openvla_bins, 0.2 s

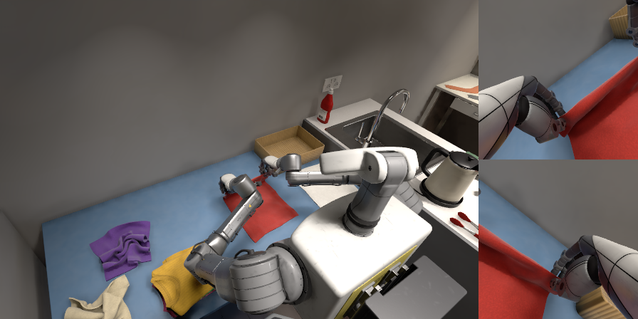R 132 76 1455, -15 64 75, -55 -69 48, 2, tips 18 45 132, 25 64 135, 7 64 135, -11 59 131. L -49 151 1356, -14 63 76, 48 72 -51, 0, tips 18 -46 131, 24 -63 135, 6 -62 135, -12 -58 131. Base. Camera 1081, 5 -75 -66

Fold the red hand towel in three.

136 139 121 130 128 130 0 128 128 128 128 128 128 128 128 128 128 128 128 135 139 121 130 124 128 0 128 128 128 128 128 128 128 128 128 128 128 128 128 128 128
